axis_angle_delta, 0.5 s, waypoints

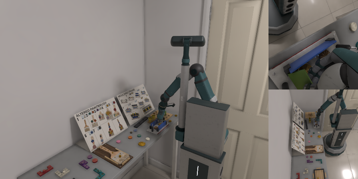R 100 441 69, 58 36 -73, -77 -5 -64, 5, tips 15 37 124, 24 56 125, 7 57 125. Base. Camera -1192 -305 870, 74 59 -33, 62 -79 -3

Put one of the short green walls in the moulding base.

position: 1.3 -0.1 0.6; rotation: -0.09 -1.00 -0.01 0.6; gripper: 1.1; thumb: 0.0 -0.3 0.0; index: 0.0 0.3 0.0; middle: 0.0 0.3 0.0
base: 0.0 0.0 0.0
